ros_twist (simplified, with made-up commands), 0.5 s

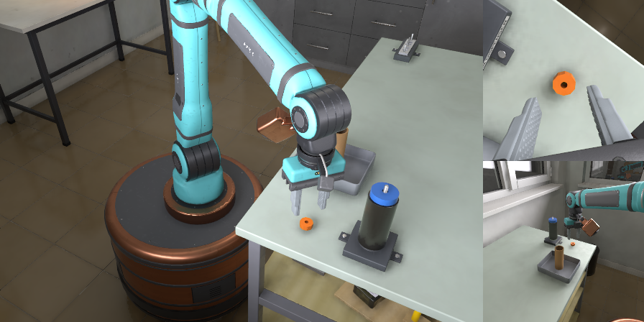R 527 -364 66, 0 0 -100, -76 -64 0, 48. Camera 642 -1002 686, -30 72 -62, 93 38 -1

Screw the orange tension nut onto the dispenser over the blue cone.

twist: {linear: {x: -0.001, y: 0.000, z: -0.011}, angular: {x: 0.00, y: 0.00, z: 0.00}}
gripper: {position: 0.048}
